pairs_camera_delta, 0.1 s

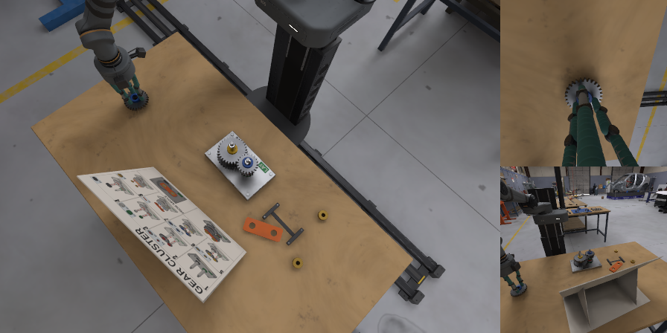R -409 -248 1036, -4 32 95, -99 -11 0, 32. Base. Camera 953, 3 -33 -94

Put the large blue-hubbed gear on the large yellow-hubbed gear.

position x=+11 y=-10 z=-45 rotation rx=+0.0 ry=+0.1 rz=+0.2 grip=-10 | base forward=+0 left=+0 turn_left=+0.0
